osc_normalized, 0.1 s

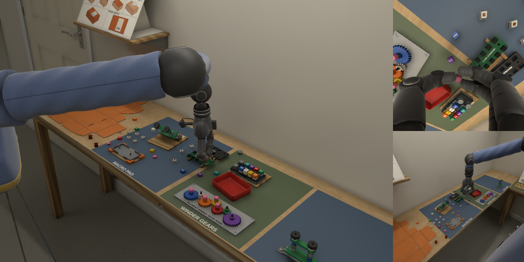R 796 -163 870, 6 -4 -100, 56 83 0, 3, tips 0 -15 158, 15 7 159, -15 14 160. Base. Camera 224 -1321 1699, 37 79 -49, 91 -42 1

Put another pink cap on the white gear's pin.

[-0.091, -0.149, -0.001, 0.009, 0.002, -0.081, 0.99, 0.000, 0.000, 0.000, 0.000, 0.000, 0.000, 0.000, 0.000, 0.000, 0.000, 0.000, 0.000]
